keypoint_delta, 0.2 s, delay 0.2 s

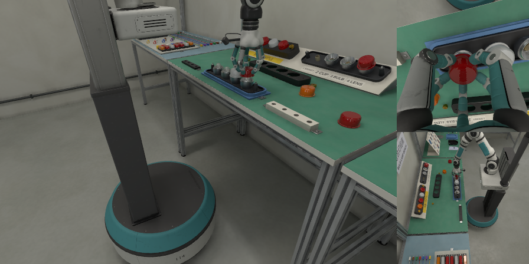R 185 274 899, 0 100 0, 63 0 78, 49, tips 0 -32 146, 31 -11 146, 20 26 145, -19 26 146, -31 -10 145. Base. Camera 1167, -3 53 85, 100 6 0

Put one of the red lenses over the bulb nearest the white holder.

R501518501509500511490500488t500506498i490503496m495493497r506491496l509504496 B500500500
